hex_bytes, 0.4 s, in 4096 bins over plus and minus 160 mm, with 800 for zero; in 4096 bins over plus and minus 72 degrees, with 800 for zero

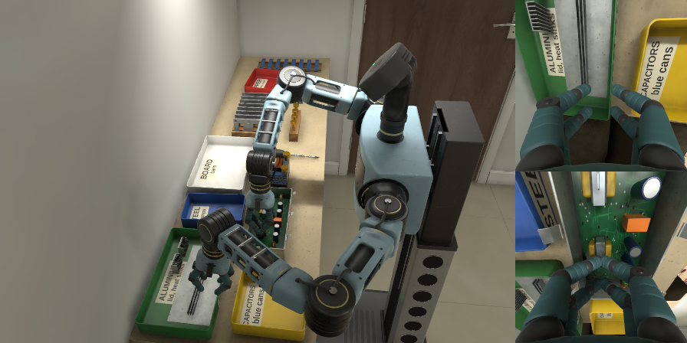R -36 1006 952, -3 98 -21, 99 0 -15, 0, tips 19 -5 129, 19 5 130, -19 4 131, -19 -5 130. L -164 953 709, -17 98 3, 97 18 -14, 26, tips 18 21 131, 19 -21 131, -19 -21 131, -19 21 131. Base. Camera 1069, -3 64 77, 100 5 0

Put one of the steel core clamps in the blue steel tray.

7EE805799800800800FED8008008008008008008008008008008008008007FA7FD800800800C4F800800800800800800800800800800800800800800800
